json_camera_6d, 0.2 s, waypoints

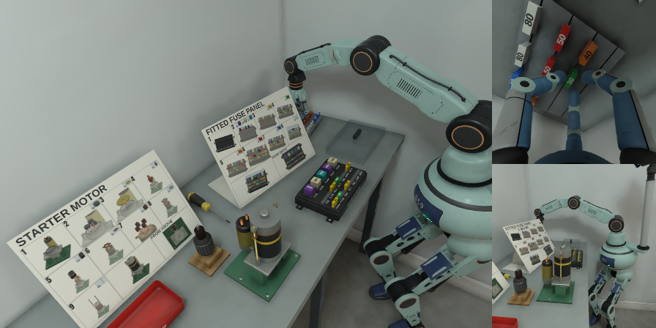R 233 -216 1444, 10 79 60, -87 -23 44, 26, tips 0 -21 147, 18 10 147, -18 10 146. Base. Camera 774, -10 -79 -60
{"arm": {"position": [0.233, -0.216, 1.444], "rotation": [-0.489, 0.566, -0.663, -0.866, -0.229, 0.444], "gripper": 0.026, "thumb": [0.000, -0.021, 0.147], "index": [0.018, 0.010, 0.147], "middle": [-0.018, 0.010, 0.146]}, "base": [0.000, 0.000, 0.000]}

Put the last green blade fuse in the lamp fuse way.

{"arm": {"position": [0.234, -0.210, 1.449], "rotation": [-0.497, 0.564, -0.659, -0.862, -0.236, 0.449], "gripper": 0.025, "thumb": [0.000, -0.021, 0.147], "index": [0.018, 0.011, 0.147], "middle": [-0.018, 0.011, 0.146]}, "base": [0.000, 0.000, 0.000]}
